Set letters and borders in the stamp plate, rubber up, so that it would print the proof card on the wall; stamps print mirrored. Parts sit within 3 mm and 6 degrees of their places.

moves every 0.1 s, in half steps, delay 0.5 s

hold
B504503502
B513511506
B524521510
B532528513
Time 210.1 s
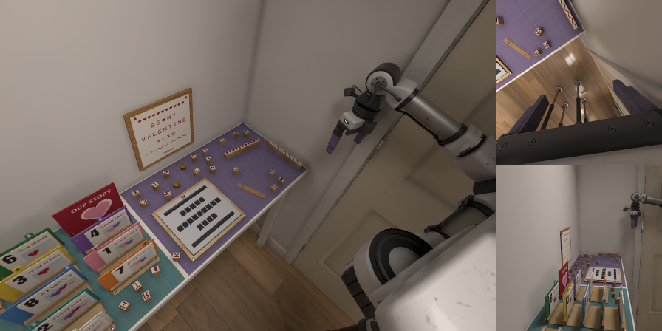C549 R596632389500600501588500547110e657595327

B533528514
B526523512
B514513506
hold
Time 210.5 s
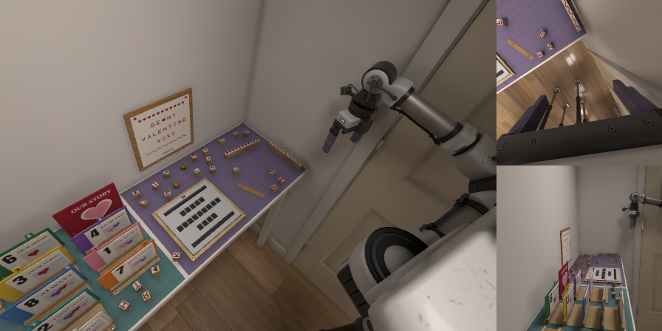C549 R588632391499600501588500548110e650595330

hold
hold
hold
hold
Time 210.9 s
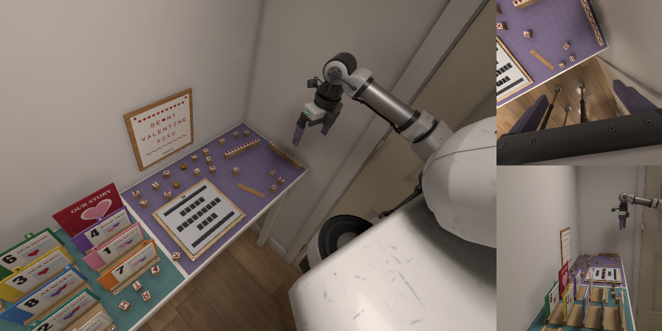C549 R568632396500600500586500551110e633595336

hold
R499502503500502500460
R490510513500508500460
R482522529501518502460
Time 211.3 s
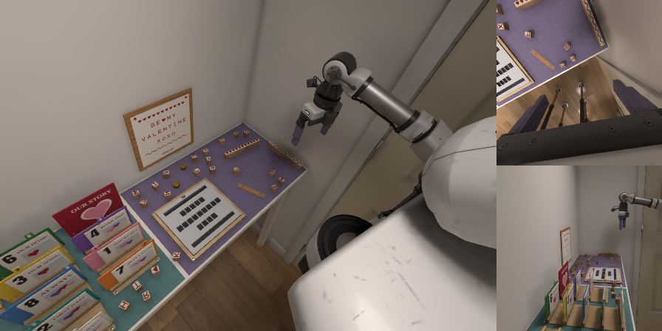C549 R569632395500600501586500551110e633595336

R467544555503534501500
R453562577504548500460
R443572590505558502460
R441576595507562501460
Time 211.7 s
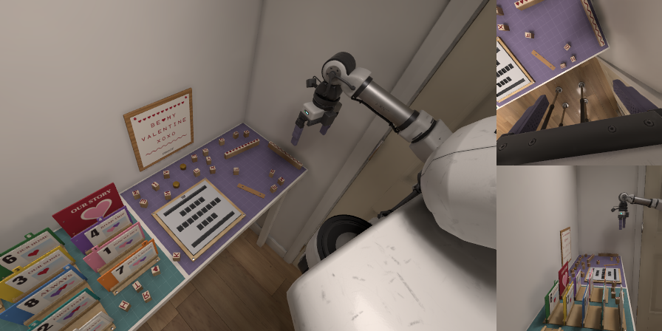C549 R569632396500600501587500550110e633595336

R440576598507562501460
R440576598506562499470
R441576600506562499500
R438576599508562499500
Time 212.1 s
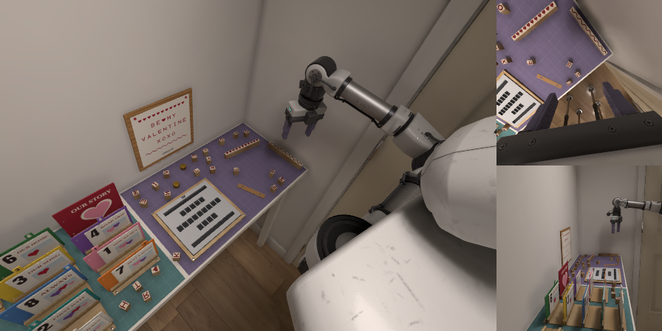C549 R559644411500600502598500519070e625597348

R438576599508562499500
R440576598506562499500
R442574597506560498500
R445568589506556498500
